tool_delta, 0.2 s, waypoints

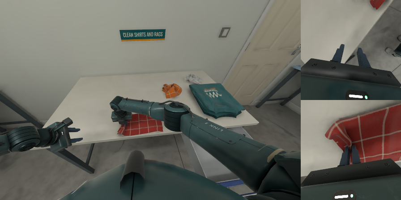R -168 565 376, -2 100 9, 99 1 12, 9. L -371 481 255, 13 85 51, 48 40 -78, 40. Base. Head -7 43. Camera 1380, 0 68 73, 100 0 0

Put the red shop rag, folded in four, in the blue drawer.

R499503504499500500496 L500500500 B500500500 E499500
